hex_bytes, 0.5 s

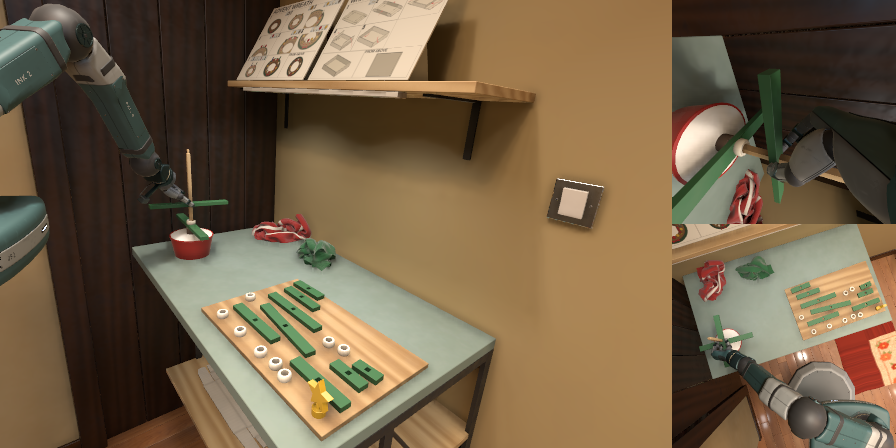R -463 338 1174, 58 68 44, -61 0 79, 12, tips 15 27 124, 15 63 125, 7 45 62. Base. Camera 520, 2 30 95, 100 -8 0

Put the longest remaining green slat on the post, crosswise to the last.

97F7FC971800800800FFF800800800800800800800800800800800800
